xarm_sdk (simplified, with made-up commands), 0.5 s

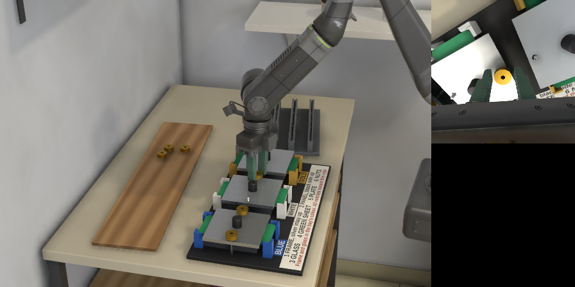R 526 106 70, 0 0 -100, -26 -97 0, 34. Base. Camera 17 1526 948, 35 -81 -47, -92 -39 -2
arm.set_servo_cartesian([526.2, 105.7, 69.8, -180.0, 0.3, -14.9])
arm.set_gripper_position(260)
base.move(0.0, 0.0, 0.0)

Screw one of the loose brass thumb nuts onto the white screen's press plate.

arm.set_servo_cartesian([526.1, 106.4, 69.8, -180.1, 0.1, 7.1])
arm.set_gripper_position(0)
